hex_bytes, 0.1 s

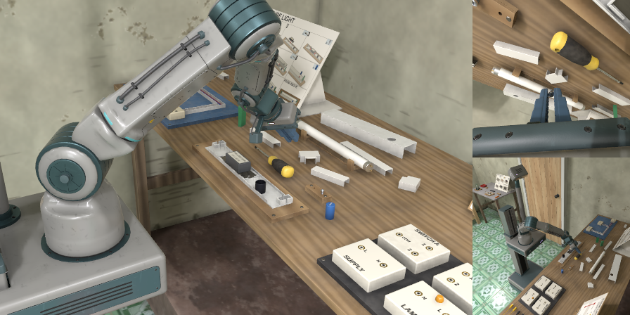R 145 574 1286, 50 74 45, -84 28 47, 8. Base. Camera 1528, 0 44 90, 100 -1 0

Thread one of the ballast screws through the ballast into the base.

7908A77F875A74B58CEE1800800800
